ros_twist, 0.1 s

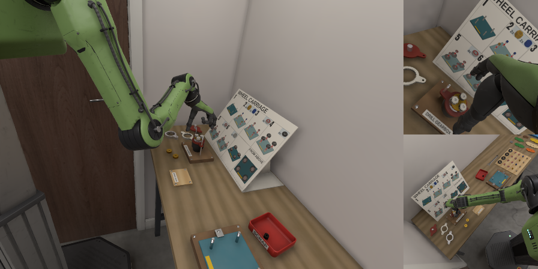R 470 -336 134, 0 0 -100, 79 -61 0, 96, tips 15 -11 123, 24 106 124, 6 103 125, -10 40 66. Base. Camera -287 -607 533, 83 28 -47, 38 -92 12

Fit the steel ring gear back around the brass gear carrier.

twist: {linear: {x: 0.000, y: 0.000, z: 0.000}, angular: {x: 0.00, y: 0.00, z: 0.00}}
gripper: {position: 0.096}
thumb: {thumb_x: 0.000, thumb_y: 0.000, thumb_z: 0.000}
index: {index_x: 0.000, index_y: 0.000, index_z: 0.000}
middle: {middle_x: 0.000, middle_y: 0.000, middle_z: 0.000}
ring: {ring_x: 0.000, ring_y: 0.000, ring_z: 0.000}
cmd_vel: {linear: {x: 0.000, y: 0.000}, angular: {z: 0.00}}
